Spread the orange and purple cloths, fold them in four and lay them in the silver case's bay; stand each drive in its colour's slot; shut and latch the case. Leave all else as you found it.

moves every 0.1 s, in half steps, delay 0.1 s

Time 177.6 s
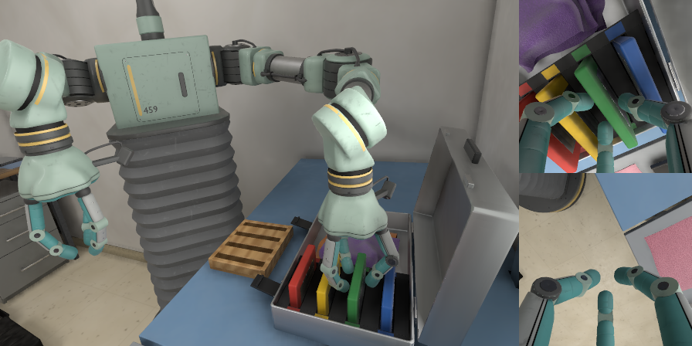C521 R425559341500600500512500401013t500495647i517511650m483510650e360480358 L526584340503600498591496458031t500524646i520488646m480488646e542515409

Rt500537485i500504506m502498505
Ri497501503
Ri498500501
Rt500501499i496498498m502499499
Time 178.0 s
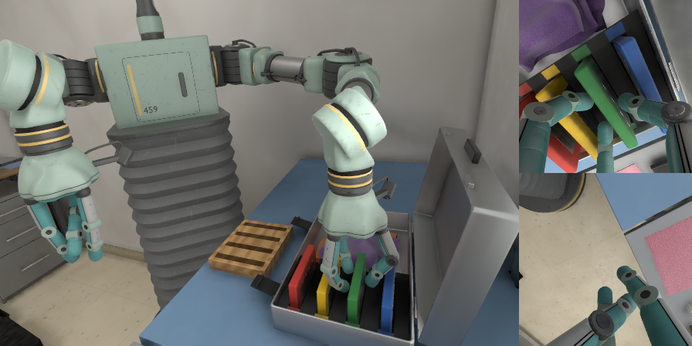C521 R425559341500600500512500401030t500531632i515514656m484509656e360480358 L526584340503600498591496458031t500524646i520488646m480488646e542515409

Rt500493505i495495492m505497492
Rt500480512i497495477m504498477
Rt500473513i502497461m501500460
Ri509502461m493504461
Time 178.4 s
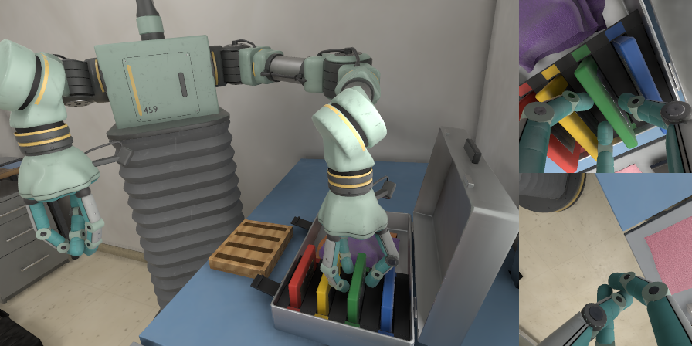C521 R425559341500600500512500401012t500521638i510505636m491503636e360480358 L526584340503600498591496458031t500524646i520488646m480488646e542515409

Rt500481508i506504475m493506473
Rt500487506i501503485m498504488
Rt500494502i502502495m497503497
Rm499501498
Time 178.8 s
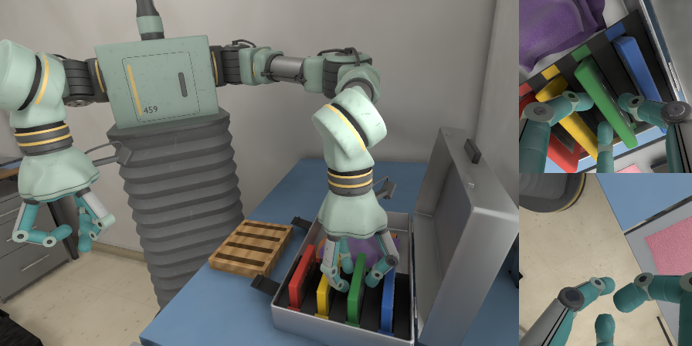C521 R425559341500600500512500401010t500503645i515509609m484509610e360480358 L526584340503600498591496458031t500524646i520488646m480488646e542515409

R501498503501498498500 L499490502t500509500i508495500m491495500
R505500503 L499480502t500517500i516491500m484491500
R514506502502494496500 L501460503500502500500t500517500i516491500m484491500
R525510503501492494500 L505440504501506498500
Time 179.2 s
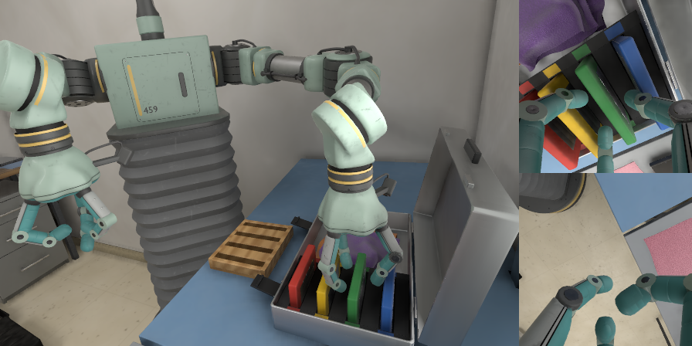C521 R427560341501600501514501401010t500500646i516510608m484509608e361480358 L527580340503600498590496457063t500540646i534481646m466480646e543513409

R535514501500488491500 L513424506499512497500i505497500
R542516500501486489500 L519412507499520497500
R546520502501484489500 L527408509500528496500
R547522503502484487500 L534408507501534494500
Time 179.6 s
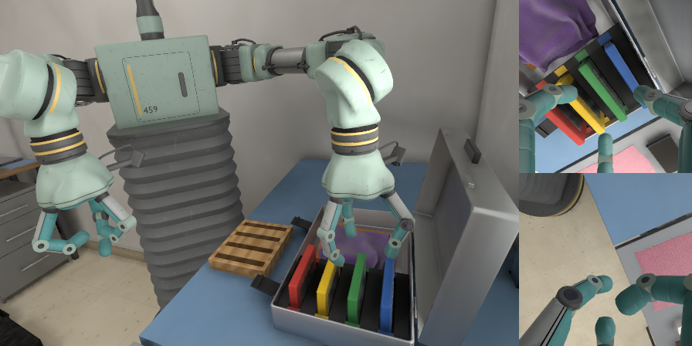C521 R435564341508600502523500403010t500500646i517510608m484509608e365484357 L531564340505600497583494445069t500542646i537479646m463478646e545503411

R548522501500484487500 L538410509501538494500
R548522501500482487500 L538410509501538494500
R547520503499484488500 L540412510501538494500
R547520503499484488500 L540412510502540492500
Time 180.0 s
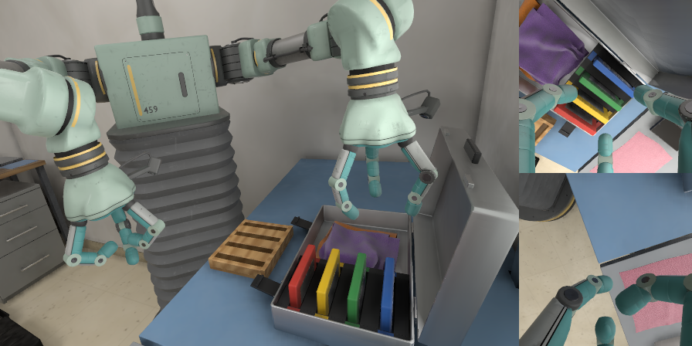C521 R444568341514599503533498405010t500500646i517510608m484509608e369490355 L538550341508600496569491428069t500542646i537479646m463478646e547491414

R547520503499484488500 L541416511502540492500
R548522501498484486500 L544422510502540492500
R548522501498484486500 L552436512503538493500
R547520500498484486500 L563452512503538493500
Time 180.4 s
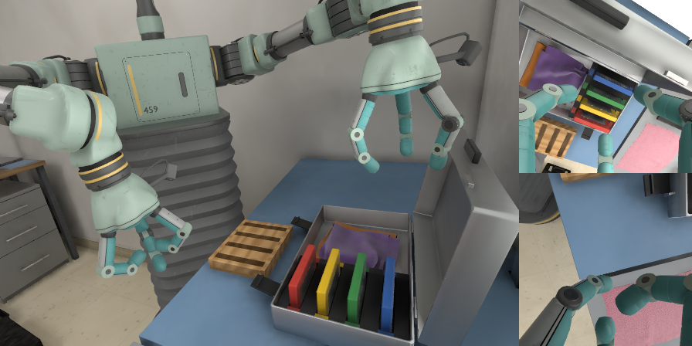C521 R454572341522597504542495409010t500500646i517510608m484509608e375495354 L547535343511599494547490412069t500542646i537479646m463478646e548481417

R546520502497484488500 L573472515502540492500
R546522502497484488500 L581490517503540490500
R546520502497484488500 L580504518504538491500
R541516502497486488500 L568512515503532493500
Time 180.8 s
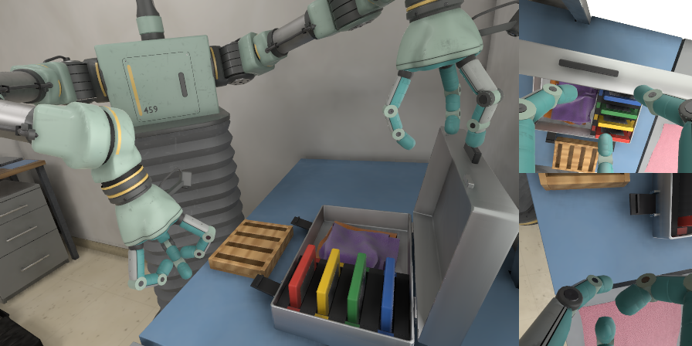C521 R463577341529595506551490415010t500500646i517510608m484509608e380501354 L562533345515599493523490403069t500542646i537479646m463478646e550480420

R530512501497490492500 L552516512503526495500
R521508503496492494500 L534516507503518495500
R511504501498496495500 L517510506502512496500
hold
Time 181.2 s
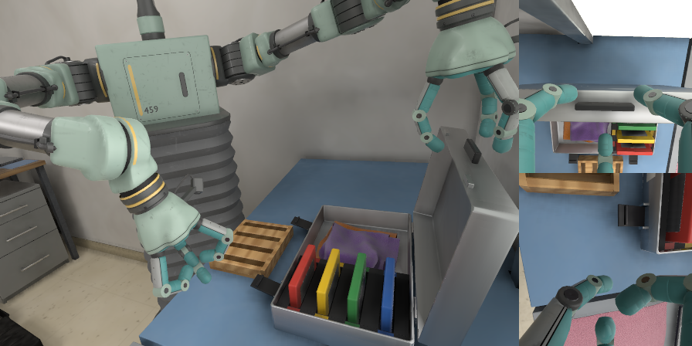C521 R469579340533594506555486418010t500500646i517510608m484509608e383504354 L571536346517598493508491401069t500542646i537479646m463478646e552482421

hold
hold
hold
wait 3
R495496502 L495496502
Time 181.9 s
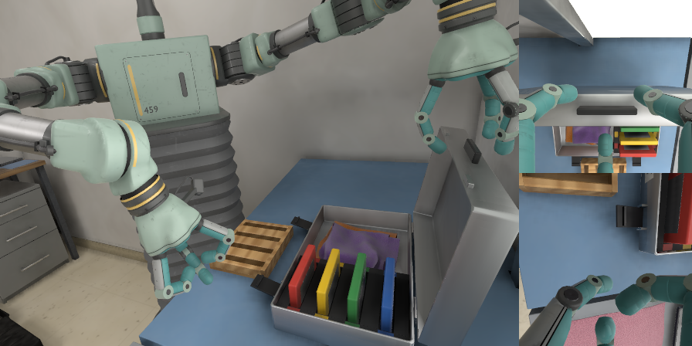C521 R469579340534594506555486418010t500500646i517510608m484509608e382505354 L571536346517598493508491401069t500542646i537479646m463478646e552482422

hold
hold
hold
L496504503
L496514505
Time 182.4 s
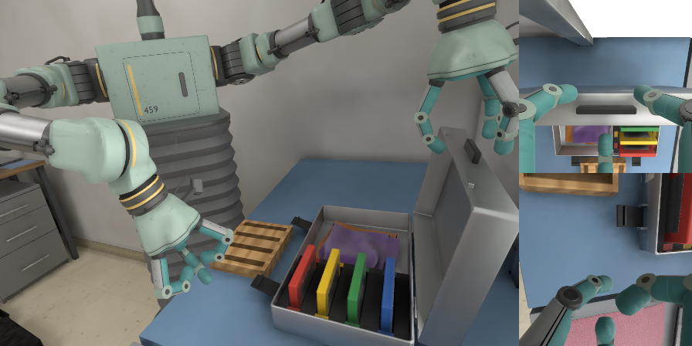C521 R468579340534594506555486418010t500500646i517510608m484509608e382505354 L571536346517598492508491401069t500542646i537479646m463478646e552482421

L493528505
L488532506501500503500
L474522512504500511500
L457504519507500519500
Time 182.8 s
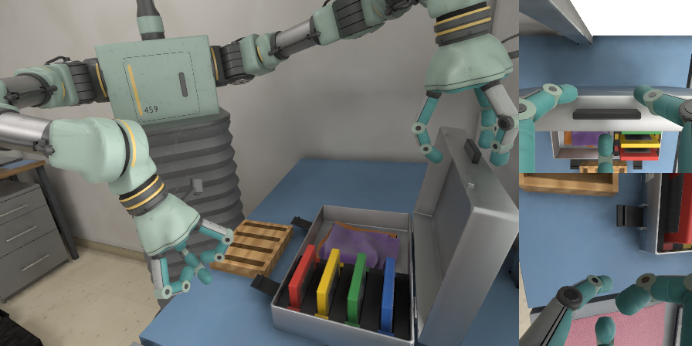C521 R468579340534594506555486418010t500500646i517510608m484509608e382505354 L570541347516598493508491401070t500543646i537479646m463478646e553485422

L434492531512500526500
L421490535516502532500t500499501
L418488536515500529500i499499500
L418498536512500526500
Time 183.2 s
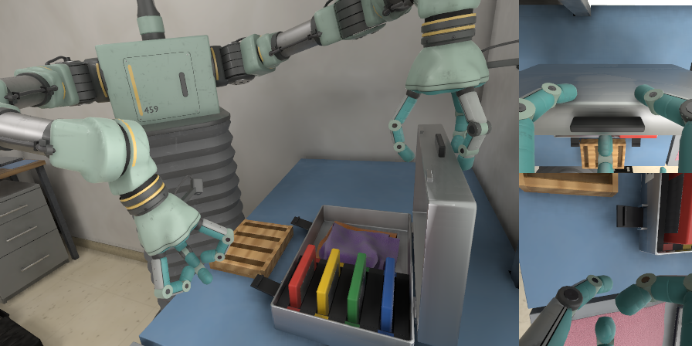C521 R468579340534594506555486418010t500500646i517510608m484509608e382505354 L556540353497600501509501400070t500543647i538479646m463478646e554484423

R498498504 L419516539510500520500
L422530538511498514500
L426540538510492503500
L427542536508488488500
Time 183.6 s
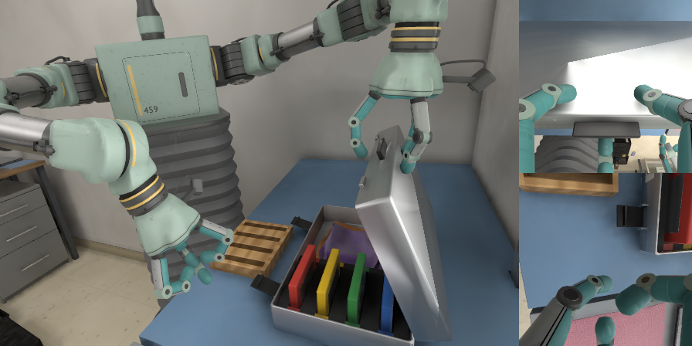C521 R468579340534594506555486418010t500500646i517510608m484509608e382505354 L543544359488599507510508401070t500543647i538478646m463478646e556487426

L433540534505486476500
L436536531500486467500
L441538530497486461500
L447540528495486460500
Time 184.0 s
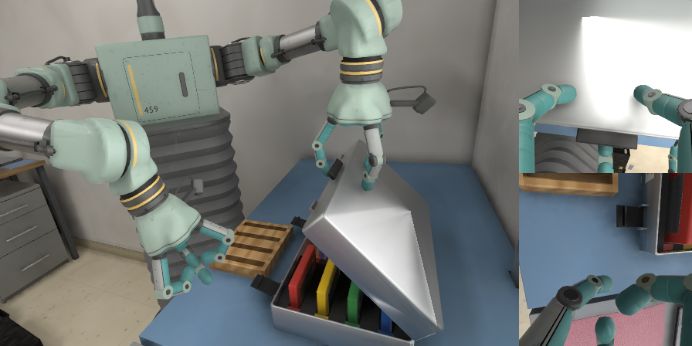C521 R468579340534594506555486418010t500500646i517510608m484509608e382505354 L531552365504600509520508402070t500543647i537478646m463478646e556489425

L449542527493484459500
L455544525493482459500
L456548523490482460500
L461550521490482460500
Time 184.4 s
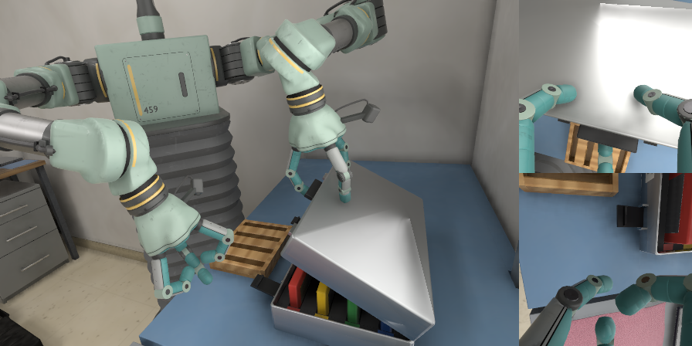C521 R468579340534594506555486418010t500500646i517510608m484509608e382505354 L522562371533594505532494405071t500543647i537478646m462478646e550490417

L464552520490482464500m501501500
L470550517490484466500
L475546515490486471500
L481542513491486473500
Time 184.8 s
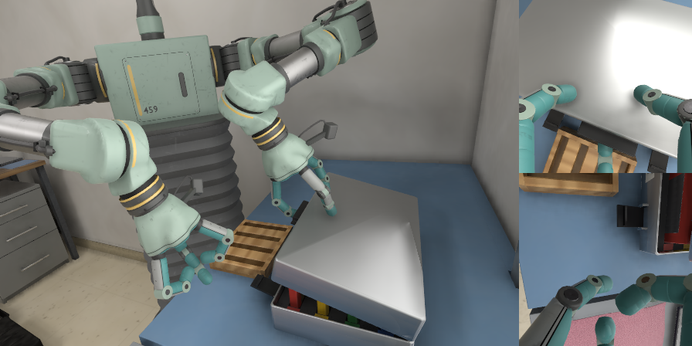C521 R468579340534594506555486418010t500500646i517510608m484509608e382505354 L518571373551586504538481410071t500543647i537478646m462478646e540494407

L483540512492486476500m502502500
L484538510492488476500
L488528507493492481500
L493518505494494488500
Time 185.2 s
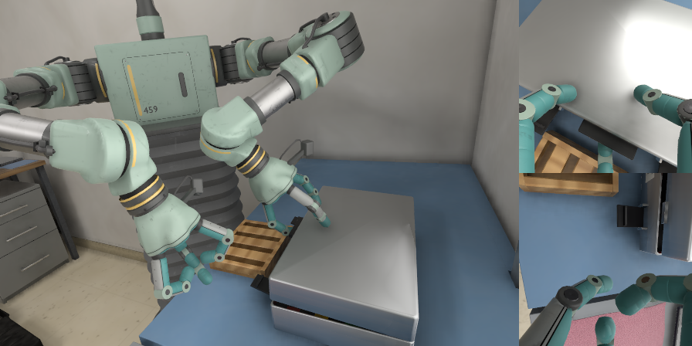C521 R468579340534594506555486418010t500500646i517510608m484509608e382505354 L515579375564577504542470414070t500543647i537478646m462478647e531500400

L496508505496498494500m502502500
Lm500501500
L498498504500500500500m499500500
L501498503m499499500
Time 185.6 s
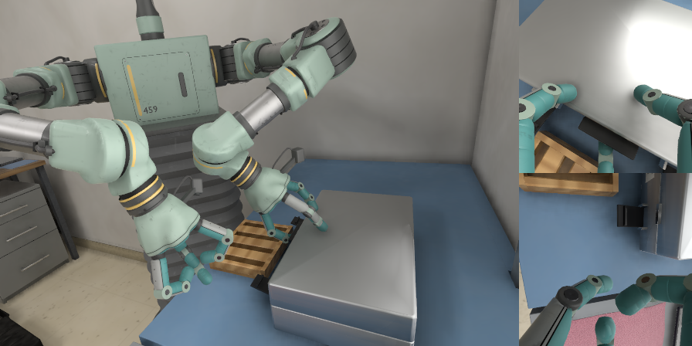C521 R468579340534594506555486418010t500500646i517510608m484509608e382505354 L514581376567574503541466416069t500543647i538479646m464480647e530501399

hold
L496498505t500495500i496502500m505502500
L488496507m504502500
L480482510t500494500m504502500e484482492
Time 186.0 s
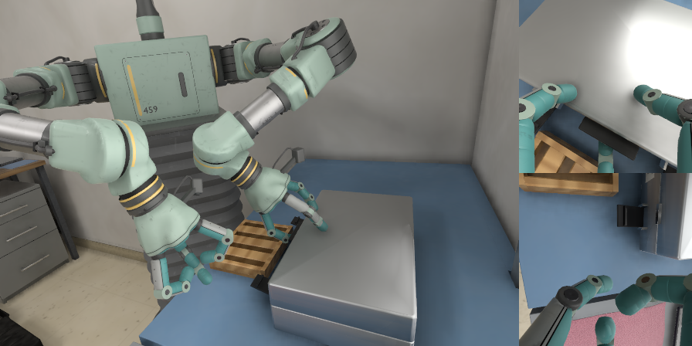C521 R468579340534594506555486418010t500500646i517510608m484509608e382505354 L514581376567574504542467416067t500541647i537480646m465480647e530501398

Re506502501 L476460513t500494500i495501500m504503500
L482442505496500503500t500494500i496502500m501500500
L497428492494498508500t500494500i496502500
L518448480489496514500t500494500i496502500m499499500
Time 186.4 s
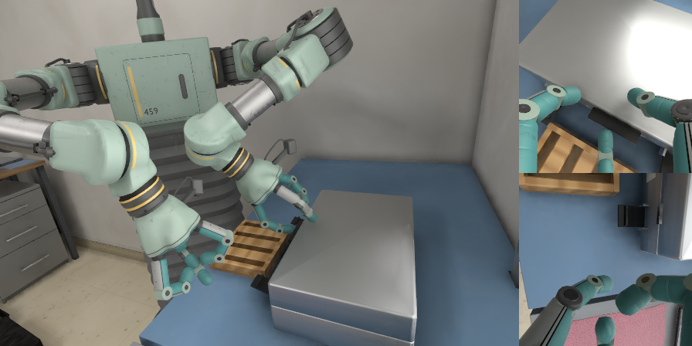C521 R468579340534594506555485418010t500500646i517510608m484509608e382504354 L511573377566575503542466416056t500534647i532481646m468481647e529492399

L536470462482492523500t500494500i496502500
L548488450476490531500t500494500i496502500m499500500
R502498505 L553498445475490533500t500494500i496502500
R506504514 L553498445475492533500t500494500i496502500
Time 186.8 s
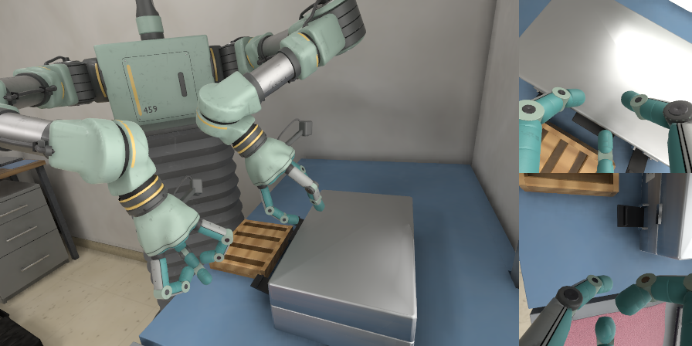C521 R468579340534594506555486418010t500500646i517510608m484509608e382504354 L517568369553585497552464423049t500526647i528484646m467481647e542492408

R517512530 L551500445477492533500t500494500i496502500
R523520544 L551498445476490535500t500494500i496502500
R530524552 L551500445478488536500t500494500i496502500
R531528555 L551500445478488536500t500494500i496503500
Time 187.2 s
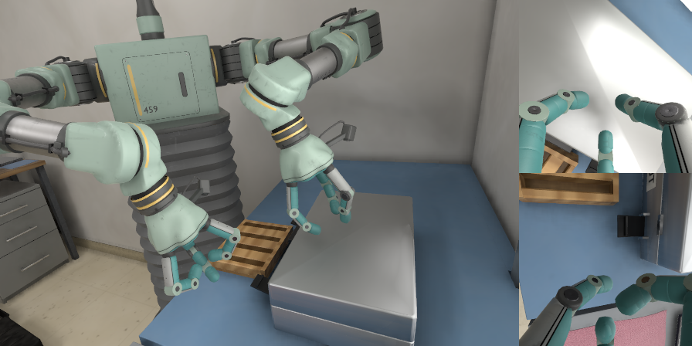C521 R472582346534594506555486418010t500500646i517510608m484509608e386506354 L526569357533593486565467431041t500519647i523486646m467481647e553499419

R531528555 L551500445479490534500t500494500i496503500
R528528547 L551500445479490534500t500494500i496503500
R525528536 L548500446481488535500t500494500i496502500
R519530520500500500500 L550500446482488538500t500494500i496502500
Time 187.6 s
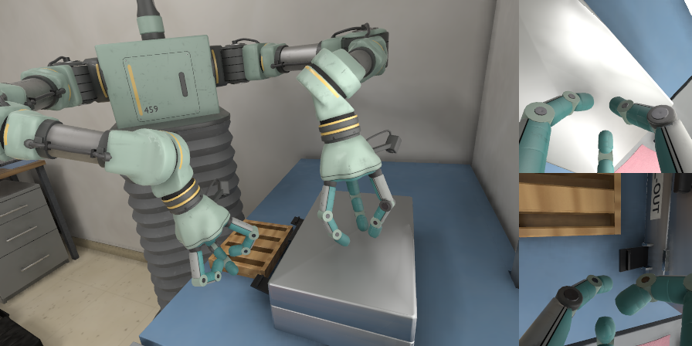C521 R478588355534594506555486418010t500500646i517510608m484509608e392510355 L536570346512596476576476440032t500512647i519489646m467481647e557507425

R517532506 L549500444482488538500t500494499i496502500
R518528495 L551500445483490536500t500495499i496502500
R520520492 L549500444484490537500i496502500
R520506492 L545504448485490535500i496503500
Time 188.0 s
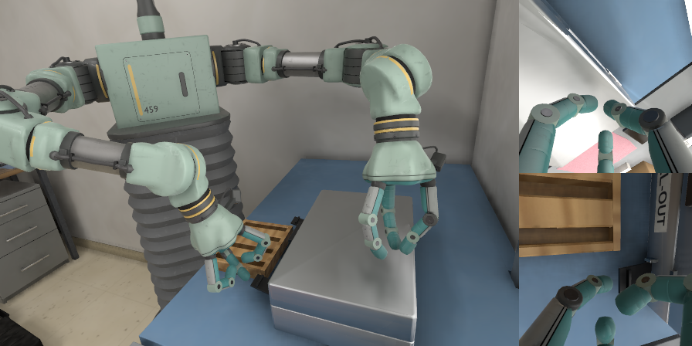C521 R483595356533594506555486418010t500500646i517510608m484509608e397515356 L546570333487593465586493449024t500505646i514492647m467481647e557513425

R520490492 L538512454487490532500i496503500
R519476493 L529524467491494524500i496503500
R517466493 L518540482496496513500i496502500
R517464493 L507546495499498506500i495502500
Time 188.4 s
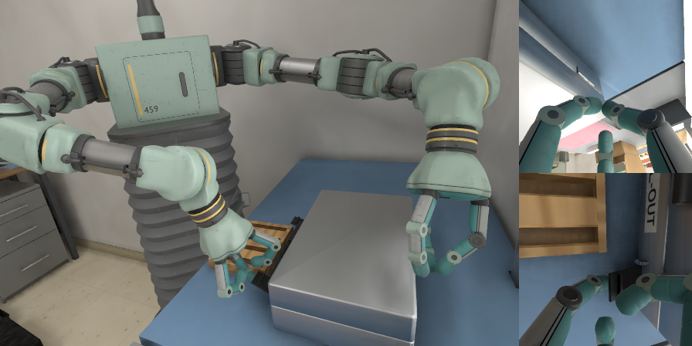C521 R487592354533594506555486418009t500500647i517510608m484509608e400513357 L552575326473587459588505453020t500504646i510494647m467481647e551518419

R520466492 L497544501500500504500i495503500
R520470492 L490530506502502505500i494503499
R521474492 L482514509503502508500t500499500i496502498m503502500
R516482494 L481500511505502509500t500496498i494503496m506503499
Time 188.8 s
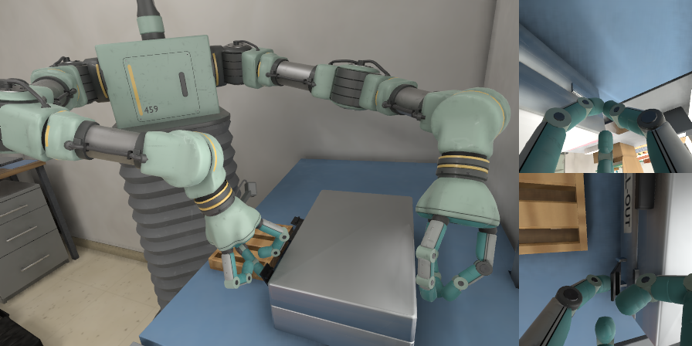C521 R491587352533594506555486418009t500500647i517510608m484509608e404510358 L552582326470587460588509453019t500505647i508495648m467481647e548522417

R511488496 L481496511503502508500t500499500i495503499m505503500
R505492498 L485496508502502505500m505503500
R503494499 Lm504502500
Lm505500500
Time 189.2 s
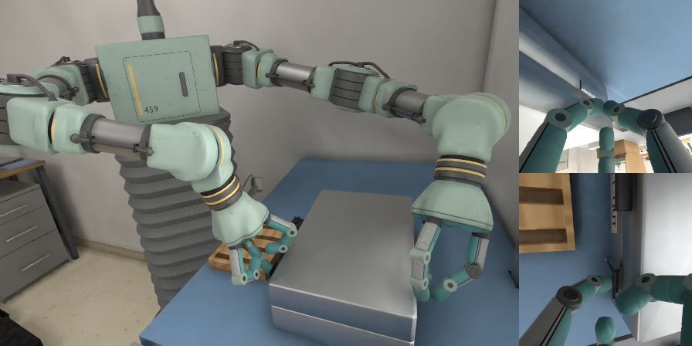C521 R493585351533594506555486418009t500500647i517510608m484509608e406510358 L550582327465586462587514452015t500506647i508496649m471486646e548522417

Lm505500500
Lm505500500
Lm505500500
R502498501 L493496505m505500500
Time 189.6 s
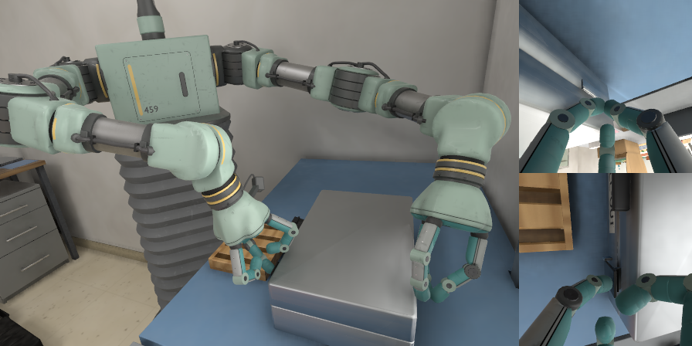C521 R493585351533594506555486418009t500500647i517510608m484509608e406510358 L549582327465586462587514452011t500506648i507496649m476488646e548522417

R505498498 L488496507i496501498m504501501
R511496496 L482496509m504501501
R513494495 L477496511t500498499i496500498m505501500
R515494496 L474498512m506501500
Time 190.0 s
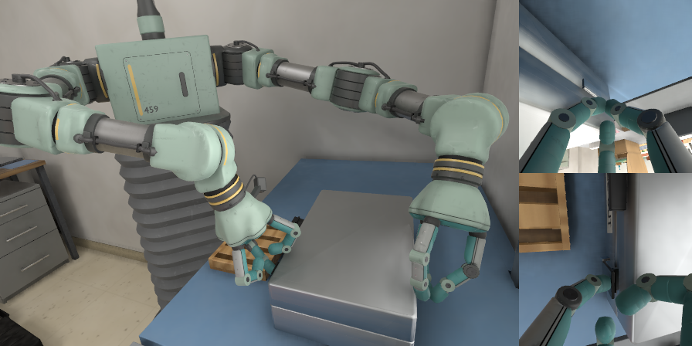C521 R495585350533594506555486418011t500498648i517510608m484509608e408510359 L549582327466586462587513452009t500508648i508499649m480492647e550522418

R515496496 L474498512502500501500t500497498i496497498m506500500
Rt500505498 L475498510i496495498m506499500
Lm506499500
Lt500495497i496492499m506498500
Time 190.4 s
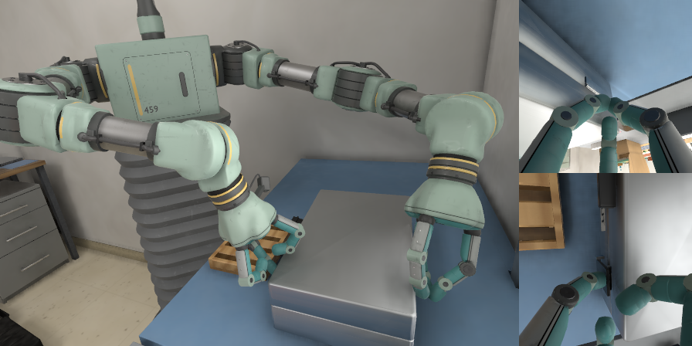C521 R496585349532594507555487418014t500493649i517510608m484509608e409510360 L548582328466586462586512451008t500511649i509504648m485496646e551522419

Rt500508496 L478500505t500496498m506498501
Rt500509496 Lm506499501
R504500506t500510496 L480500504m505499501
R496502513t500511495 L487500500i497491500m506500500
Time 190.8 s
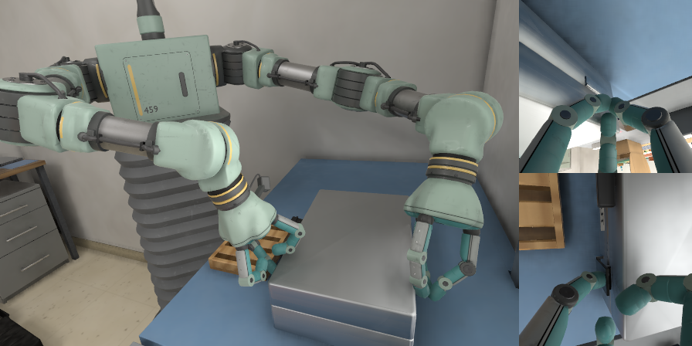C521 R496585349532594507555487418014t500493649i517510608m484509608e409510360 L548582328466586463586513451005t500511649i509504647m490498647e550522419

R484504524t500512495 L496500498t500498497i496492499m503498499
R472506535t500512494 L507500495t500495496i493494497m505501497
R472510553503500499500 L516498503503496499500i493496497
R483514572505500498500t500499500 L525496521504498495500
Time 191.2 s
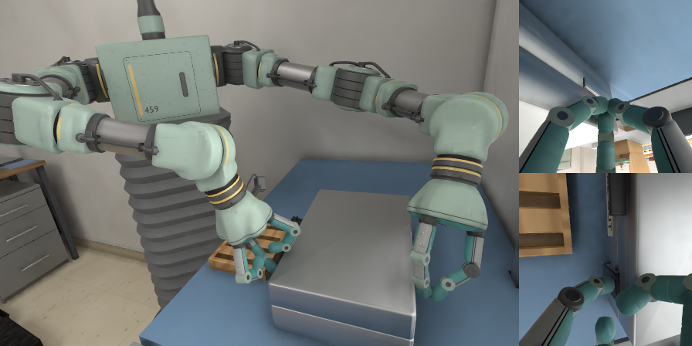C521 R493586354533594506555486418013t500506644i517510608m484509608e405510358 L549582328465586463586514451000t500509646i508498647m494497646e548522416

R503518595511498496500t500494503 L533494547510498494500
R519520609513498495500t500493504 L539494572514498494500
R528516618515498496500 L538494587517498493500t500500501i499498501m503501501
R529510620517496497500t500498501 L537494593517500493500i499498501
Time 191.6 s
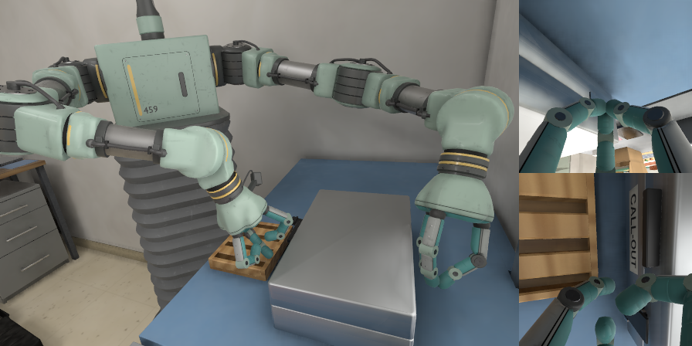C521 R494590371535593513556490418010t500501646i517510608m484509608e407514359 L556582337469590469587514453000t500509646i507497647m494497646e555520424

R527504619516496499500 L535496592520502492500t500499500i499498500
R524500620516496499500 L534496592520500492500t500500499m502501499
R526500612513498500500 L535496590520500492500t500489493i483508488m517510488
R526504599 L535496592520500492500t500478484i470516473m530518472
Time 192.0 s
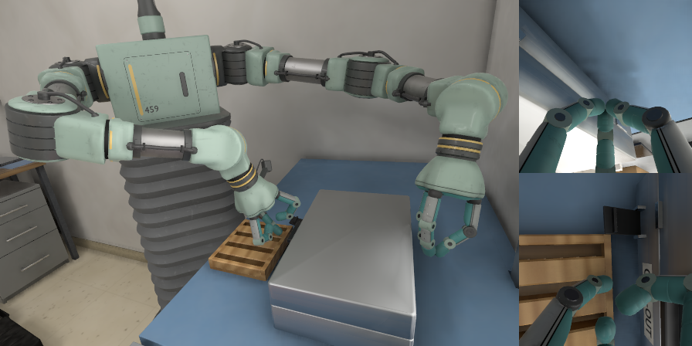C521 R501591397536590524558499418009t500500647i517510608m484509608e415519363 L565582356475595482588515455000t500509646i507496647m495497647e562516436

R529510569 L535496588520500492500t500475481i467517468m534519467
R530518530 L533496584517500493500t500482488i475513479m527515477
R531508499 L523496567514500494500t500489493i483508487m519511485
R531484486 L510496540t500496497i491504494m511507492
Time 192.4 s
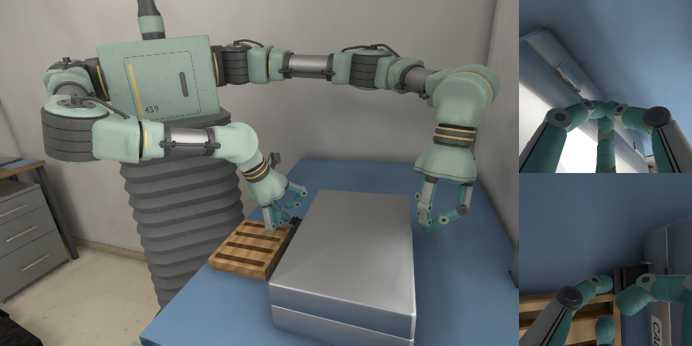C521 R506594405535590525558500418010t500499647i517510608m484509608e422521367 L571582371479597491589515457000t500507644i505497645m495498646e567513445

R535462482 L498496519t500502500i500499499m503502498
R538454481 L492498507t500502500m502502498
R537460482t500506497 L491498505
R532472484 L491500505502500501500
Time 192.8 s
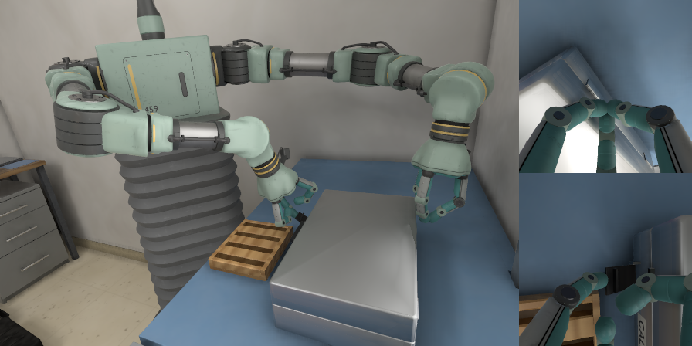C521 R513588402535590525558500418011t500497648i517510608m484509608e427517369 L572582374480598493589515457000t500511645i507499645m494499646e567513446

R517482493t500505498 L490498506
hold
hold
Rt500500499 Lt500498499
